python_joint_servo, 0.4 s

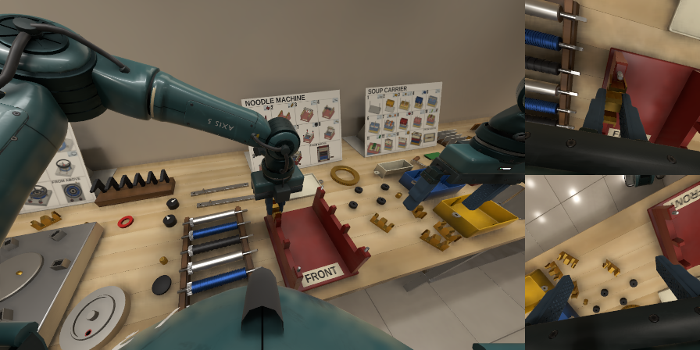R joints 94 82 -73 124 -77 107 -137, 329 -349 223, -1 0 -100, -1 100 0, 110. L joints 113 5 -116 97 -68 66 -83, 397 -32 117, 0 0 -100, 25 -97 0, 19. Torso joints 436. Base. Head 0 42. Camera 113 0 491, 74 0 -67, 0 -100 0
right.servo_j([1.636, 1.432, -1.279, 2.164, -1.350, 1.865, -2.383])
right.gripper.move(0.110)
left.servo_j([1.965, 0.087, -2.020, 1.690, -1.193, 1.146, -1.454])
left.gripper.move(0.019)
torso.move(0.436)
base.move(0.000, 0.000, 0.000)
head.move(-0.001, 0.733)

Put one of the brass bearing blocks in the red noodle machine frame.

left.servo_j([1.949, 0.081, -2.033, 1.690, -1.213, 1.129, -1.444])
left.gripper.move(0.000)
